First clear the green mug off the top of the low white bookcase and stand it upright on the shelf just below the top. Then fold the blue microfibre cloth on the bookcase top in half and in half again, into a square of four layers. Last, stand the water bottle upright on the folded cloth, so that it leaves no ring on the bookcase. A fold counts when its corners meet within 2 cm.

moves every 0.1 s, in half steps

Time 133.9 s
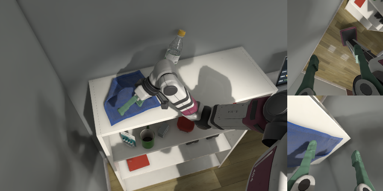C553 R480668366439579489448450430100e552671355 L496621233500600500542500591100e529566183

R495504544528480493500
R497502546528478493500
R499502547528478492500
R499502545526478491500
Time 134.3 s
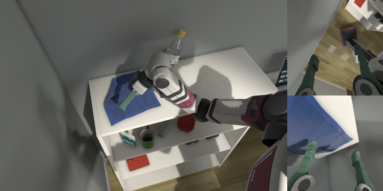C553 R480669376446584496459470414100e550666360 L496621233500600500542500591100e529566183

R501502545526478491500
R503502546524476491500
R504504542523476488500
R504504540522478490500
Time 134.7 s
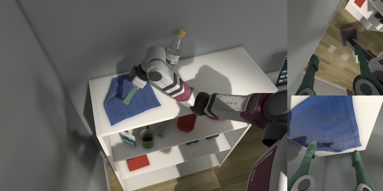C553 R480669386453588502474489404100e548662364 L496621233500600500542500591100e529566183

R505504534518480491500
R505502526514484493500
R505502517511490494500
R504502511507494497500
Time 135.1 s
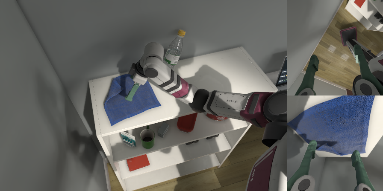C553 R481670391457590506485499401100e548659366 L496621233500600500542500591100e529566183

hold
hold
hold
R502506498
R503514496
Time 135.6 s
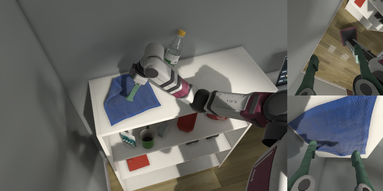C553 R481671391457590506485500401100e548660366 L496621233500600500542500591100e529566183

R504524493
R506532491
R506536491
R506536493
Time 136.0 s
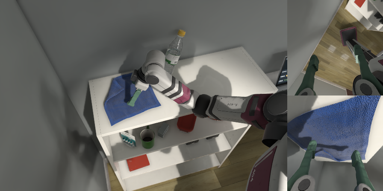C553 R482678389456590506485500401100e550664363 L496621233500600500542500591100e529566183

R503528496
R503522496
R500514498
R500508500
